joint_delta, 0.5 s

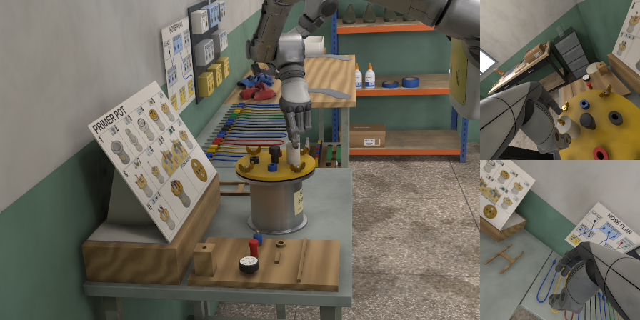R joints 71 95 -71 114 -105 53 -136, 563 -372 302, 0 0 -100, 100 1 0, 44, tips 14 20 134, 26 81 135, 7 81 136, -11 44 71. L joints 115 20 -123 86 -57 84 -7, 511 41 225, 0 0 -100, 29 -96 0, 26, tips 14 -22 134, 16 -80 135, 7 -47 78, -11 -43 70. Torso joints 810. Base. Camera 365 1463 687, 18 -92 -34, -98 -17 -6

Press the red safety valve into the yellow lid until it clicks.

R500499500499500500500501t500500500i500500500m500500500r500500500 L527537511502532539508493t500496501i500506500m500500502r500500502 B500500500
